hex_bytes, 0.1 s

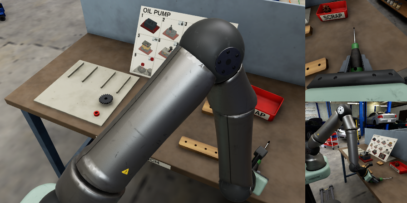R 298 715 412, 49 67 56, 75 0 -66, 33. Camera 741, -1 70 71, 100 1 0

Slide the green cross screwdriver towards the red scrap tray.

85A7D68567587F989CFF5
